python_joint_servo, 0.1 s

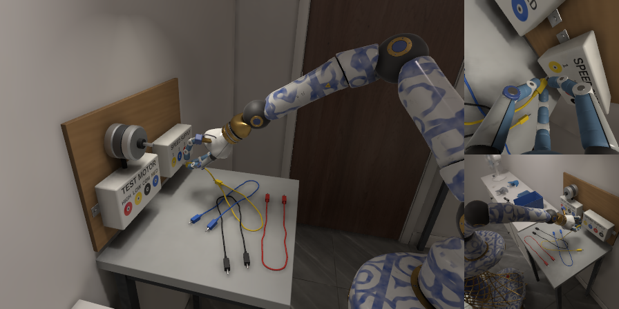R joints 44 48 50 96 124 -10 -103, 725 -23 123, 71 24 -67, 58 -73 36, 15, tips 0 -11 150, 18 10 147, -10 10 150. Torso joints 523. Camera 205 516 505, 52 -74 -43, -81 -58 2
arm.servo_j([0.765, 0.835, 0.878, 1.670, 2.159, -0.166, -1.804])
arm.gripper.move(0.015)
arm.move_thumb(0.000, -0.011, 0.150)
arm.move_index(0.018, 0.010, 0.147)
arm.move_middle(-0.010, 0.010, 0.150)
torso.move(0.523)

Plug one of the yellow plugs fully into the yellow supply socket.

arm.servo_j([0.730, 0.842, 0.859, 1.635, 2.155, -0.167, -1.783])
arm.gripper.move(0.000)
arm.move_thumb(0.000, -0.004, 0.147)
arm.move_index(0.018, 0.011, 0.147)
arm.move_middle(0.000, -0.003, 0.143)
